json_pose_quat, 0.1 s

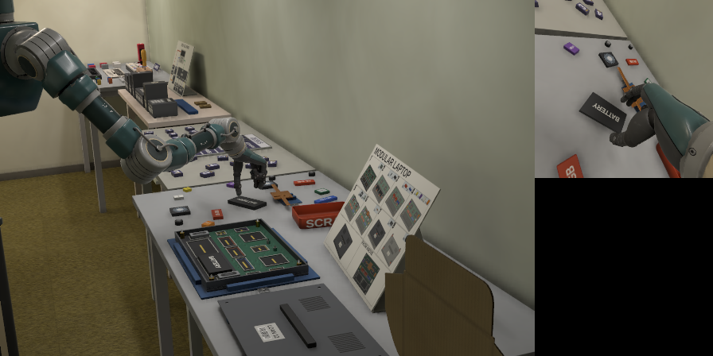R 623 -270 60, 0 0 -100, 100 0 0, 66, tips 15 6 125, 24 87 126, 7 87 125, -10 40 66, -22 39 59. Base. Camera -902 -1751 704, 71 65 -28, 67 -74 -4
{"arm": {"position": [0.623, -0.270, 0.060], "rotation": [0.003, -0.708, -0.706, 0.000], "gripper": 0.066, "thumb": [0.015, 0.006, 0.125], "index": [0.024, 0.087, 0.126], "middle": [0.007, 0.087, 0.125], "ring": [-0.010, 0.040, 0.066], "little": [-0.022, 0.039, 0.059]}, "base": [0.000, 0.000, 0.000]}

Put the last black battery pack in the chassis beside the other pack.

{"arm": {"position": [0.626, -0.268, 0.053], "rotation": [0.003, -0.708, -0.707, 0.000], "gripper": 0.067, "index": [0.024, 0.088, 0.126], "little": [-0.021, 0.039, 0.059]}}
